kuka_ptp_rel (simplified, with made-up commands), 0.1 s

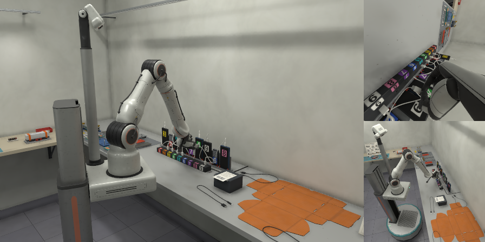R joints -33 33 121 -27 -38 -50, 591 394 903, 82 16 -55, -31 93 -21, 0, tips 24 56 155, 27 74 157, 9 64 89, -14 60 80, -31 59 72. Torso joints 577. Base. Camera -144 -1293 1538, 35 91 -24, 93 -36 -1

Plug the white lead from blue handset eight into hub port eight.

PTP_REL {A1 1.11, A2 1.39, A3 -0.57, A4 -0.51, A5 -1.09, A6 0.05}
